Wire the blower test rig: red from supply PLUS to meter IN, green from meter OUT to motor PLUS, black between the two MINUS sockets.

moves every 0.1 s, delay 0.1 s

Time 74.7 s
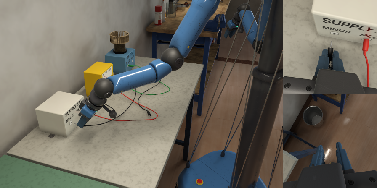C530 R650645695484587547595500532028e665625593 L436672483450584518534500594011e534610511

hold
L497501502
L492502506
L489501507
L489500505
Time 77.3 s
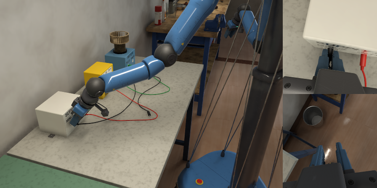C530 R650645695484587547595500532028e665625593 L427673487449584518534500594011e527605511

hold
hold
L500499499
L501497499
L508491497
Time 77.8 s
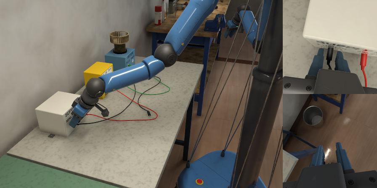C530 R650645695484587547595500532028e665625593 L427673487450584518534500594028e527606511

L516484495500499500500
L526477496500495500500
L534475499500491499500
L532483506500486499500
L525493511500482499500
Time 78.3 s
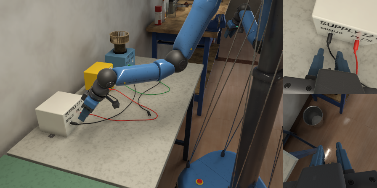C530 R650645695484587547595500532028e665625593 L440663485449585513524500597028e539614515

L521499514500481499500
L520500514500482499500
L520500513500482499500
L521500513500482499500
L522500514500481499500
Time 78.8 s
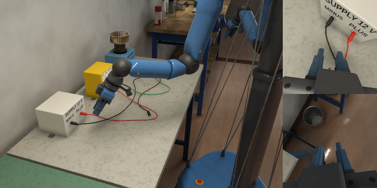C530 R650645695484587547595500532028e665625593 L452662493449586494489500599028e554621526

L522500514501481499500
L522501513501482500500
L522501513500482499500
L522501514500481499500
L522502514501481499500
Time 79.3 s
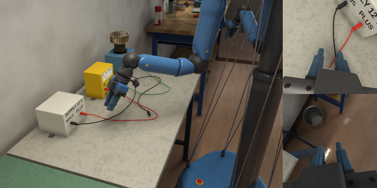C530 R650645695484587547595500532028e665625593 L465662500455586477454500589028e566624533

L523503514501481499500
L523502514501482499500
L523502514501482499500
L523503514500481499500
L522503514500481500500
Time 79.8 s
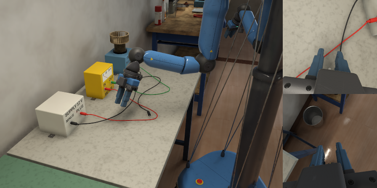C530 R650645695484587547595500532028e665625593 L478663508467587464426500567028e575625536

L522503515501481500500
L523503515501481499500
L523503515501482499500
L523504515501482500500
L524504515501481500500
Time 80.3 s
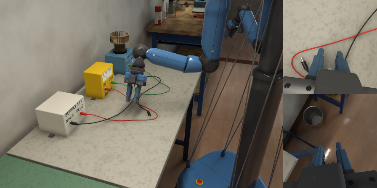C530 R650645695484587547595500532028e665625593 L491665516482588456407500537028e579625536

L524503515501481499500
L523504516502482499500
L522505516501482500500
L522504515501482500500
L518503512501485500500
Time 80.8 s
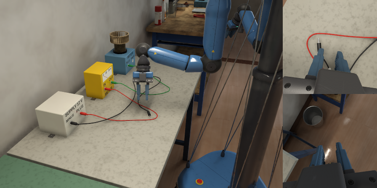C530 R650645695484587547595500532028e665625593 L504667525499589454400500502028e582625535

L513502509501490500500
L507501504501495499500
L502500501
L500500500500499500500
hold
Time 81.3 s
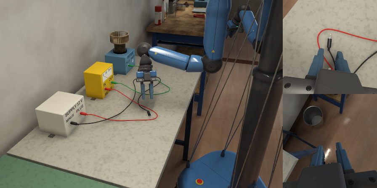C530 R650645695484587547595500532028e665625593 L509668528505589455401500489028e582625535

hold
L501508495500499500491
L502518490500497500500
L503526486500495500500
L502531485500495500500
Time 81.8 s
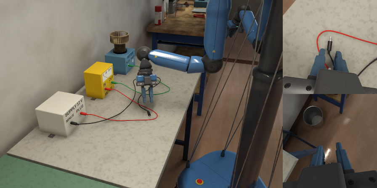C530 R650645695484587547595500532028e665625593 L509673525507589455401500485019e583625535

L501527490500497500500
L501518496
L500509499
hold
L500499500
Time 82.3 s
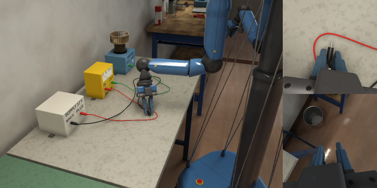C530 R650645695484587547595500532028e665625593 L510684521509589455402500481019e583625535

L500499500500500500481
hold
hold
hold
hold
hold
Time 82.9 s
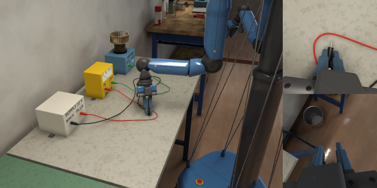C530 R650645695484587547595500532028e665625593 L509684522509589455402500481011e583625535

L500499500
L500494500
L500487500
L500480499
L501475499
L501478500
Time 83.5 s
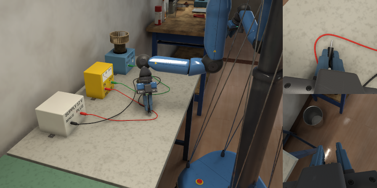C530 R650645695484587547595500532028e665625593 L509679521509589456402500481011e583625535

L500485500
L500492500
hold
hold
L498498508500504500500
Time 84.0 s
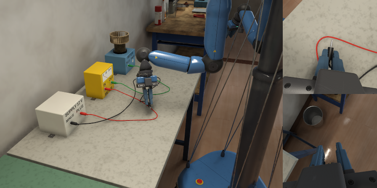C530 R650645695484587547595500532028e665625593 L510672521509589455402500481011e583625535

L497495518500508500500
L496493529500512500500
L494491537501515500500
L493491540501517500500
L494491541501518500500
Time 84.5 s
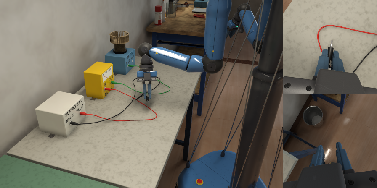C530 R650645695484587547595500532028e665625593 L508669533501589454400500498011e582625534

L494491541500518500500
L494492540500518500500
L494492541501518500500
L495493541501517500500
L495494540500517500500
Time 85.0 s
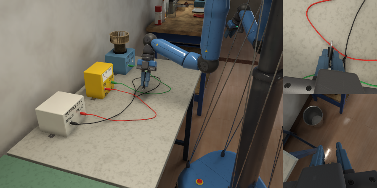C530 R650645695484587547595500532028e665625593 L505664556485589457405500533011e578625536

L495494540500518500500
L496494541501518500500
L497495540501518499500
L497496540501518499500
L497497539500518500500
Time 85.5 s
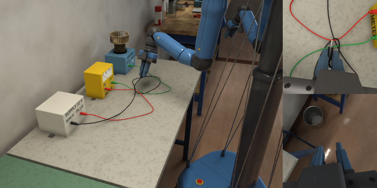C530 R650645695484587547595500532028e665625593 L503661579472589465422500563011e572625542

L498497539500518500500
L499498539501518500500
L499499539501517500500
L499500538501517500500
L500502538500518500500
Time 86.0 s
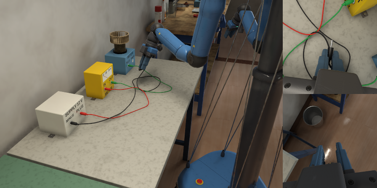C530 R650645695484587547595500532028e665625593 L502660601461589476448500585011e568623550

L502503538500518500500
L502504537501518500500
L503505536501518500500
L504506536501518500500
L505507536500518500500
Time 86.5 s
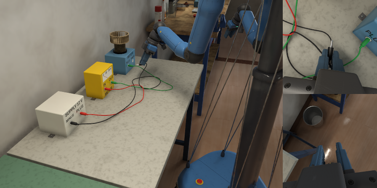C530 R650645695484587547595500532028e665625593 L503662622456589491480500598011e566622558

L505507536500518500500
L505508536501518499500
L505508536501518499500
L504508535500517500500
L498510535500516500500
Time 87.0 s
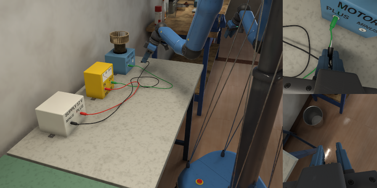C530 R650645695484587547595500532028e665625593 L506666642456589506514500599011e564619565

L491511534501515500500
L485511525501509500500
L482509513
L488505505
hold
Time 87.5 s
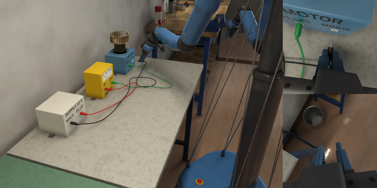C530 R650645695484587547595500532028e665625593 L500672657458589515534500594011e559614576

L501499499500501500500
L501499499
hold
L499500501
L494501503
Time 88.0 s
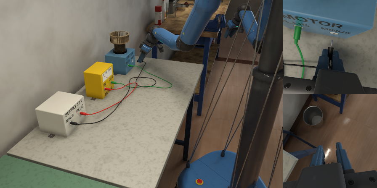C530 R650645695484587547595500532028e665625593 L500672657458589516535500594011e558614576

L490502505
L490502505
L491500504
L490499503
L489498504501500501500
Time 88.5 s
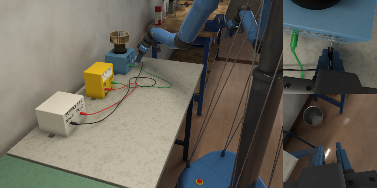C530 R650645695484587547595500532028e665625593 L495673659458589515535500594011e556611579

L488498504501500502500
L488498504501500503500
L486497505502500504500
L485496506502500504500
L484496506
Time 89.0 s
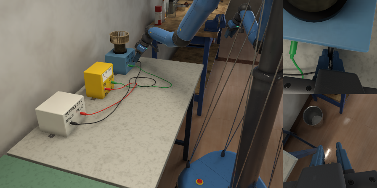C530 R651645694484587547595500532028e665625593 L492673661457589516535500594011e553609582

hold
hold
hold
L491499503502500502500
L495500502501500501500
